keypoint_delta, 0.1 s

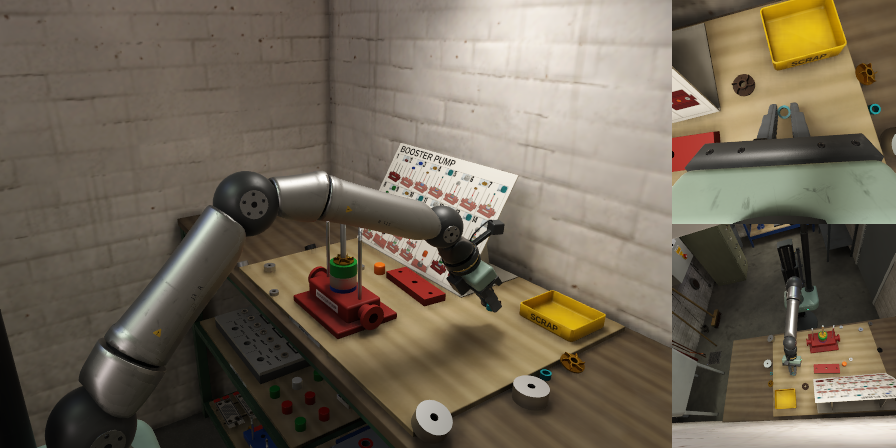R 307 528 944, 53 82 22, 38 0 -93, 18. Base. Camera 597, 0 35 94, 100 1 0

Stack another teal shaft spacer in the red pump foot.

R476455504499501500497501509
